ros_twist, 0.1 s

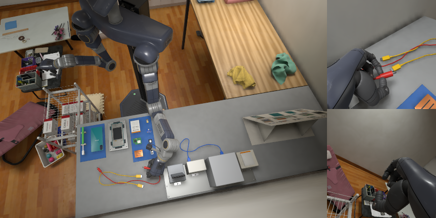R 378 -401 188, 25 -44 -86, 42 -75 50, 17, tips 17 25 106, 17 69 108, 7 43 74, -10 40 66, -21 39 60. L 492 472 66, 20 -44 -88, -90 -43 0, 2, tips 19 -34 106, 20 -56 108, 6 -45 62, -10 -44 55, -22 -42 51. Base. Camera 536 624 1157, -34 -24 -91, -55 83 -1

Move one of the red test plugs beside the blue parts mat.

right_twist: {linear: {x: 0.000, y: 0.000, z: 0.000}, angular: {x: 0.00, y: 0.00, z: 0.00}}
right_gripper: {position: 0.017}
right_thumb: {thumb_x: 0.000, thumb_y: 0.000, thumb_z: 0.000}
right_index: {index_x: 0.000, index_y: 0.000, index_z: 0.000}
right_middle: {middle_x: 0.000, middle_y: 0.000, middle_z: 0.000}
right_ring: {ring_x: 0.000, ring_y: 0.000, ring_z: 0.000}
right_little: {little_x: 0.000, little_y: 0.000, little_z: 0.000}
left_twist: {linear: {x: 0.004, y: -0.005, z: -0.123}, angular: {x: 0.08, y: 0.00, z: 0.15}}
left_gripper: {position: 0.000}
left_thumb: {thumb_x: 0.000, thumb_y: 0.000, thumb_z: 0.000}
left_index: {index_x: 0.000, index_y: 0.000, index_z: 0.000}
left_middle: {middle_x: 0.000, middle_y: 0.000, middle_z: 0.000}
left_ring: {ring_x: 0.000, ring_y: 0.000, ring_z: 0.000}
left_little: {little_x: 0.000, little_y: 0.000, little_z: 0.000}
cmd_vel: {linear: {x: 0.000, y: 0.000}, angular: {z: 0.00}}
